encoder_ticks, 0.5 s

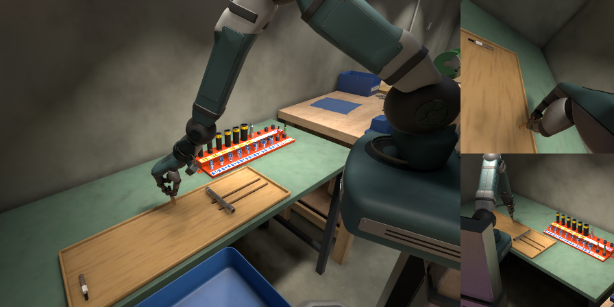R joints -13 45 111 -14 -8, 599 139 99, 3 -8 -100, 94 34 0, 0, tips 15 35 125, 16 56 126, 7 45 65. Torso joints 758. Base. Camera 147 557 554, 44 -75 -49, -87 -49 -3
1896,2557,3316,1894,1956,0,15,35,125,16,56,126,7,45,65,758,0,0,2048

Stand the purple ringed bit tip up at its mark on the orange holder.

2002,2514,3376,1876,1975,0,16,44,123,17,47,124,7,45,65,758,0,0,2048
